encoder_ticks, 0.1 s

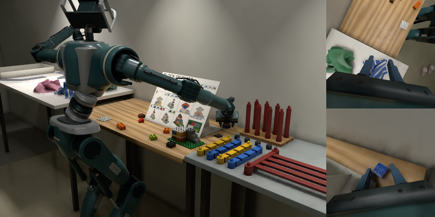R joints 55 62 -77 66 -53 32 118, 588 -410 20, 60 41 -68, 56 -83 0, 51. L joints 98 102 -70 98 114 -113 -70, 285 501 322, 9 -33 -94, -97 -24 -1, 40. Torso joints 338. Base. Camera -785 -1367 584, 66 70 -28, 73 -69 -1
2674,2750,1171,2796,1440,2414,3395,51,3165,3207,1256,3168,3345,767,1255,40,338,0,0,2048

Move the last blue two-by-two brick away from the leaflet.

2674,2750,1171,2796,1440,2414,3395,16,3165,3207,1256,3168,3345,767,1255,40,338,0,0,2048
